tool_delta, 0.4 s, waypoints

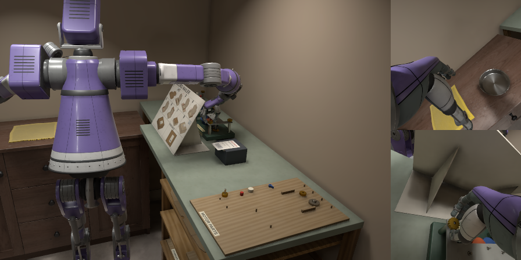R 105 616 1568, 0 100 1, -100 0 3, 28, tips 10 26 123, 24 69 126, 7 69 125, -10 41 61. L -672 480 1653, 0 100 0, 18 0 -98, 96, tips 15 12 123, 21 -106 124, 4 -106 125, -13 -107 122. Base. Camera 725, 2 39 92, 100 -4 0

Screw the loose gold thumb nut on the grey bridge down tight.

R499500500501501458503t505498501i500501500m500500500r500499505 L500500500 B500500500
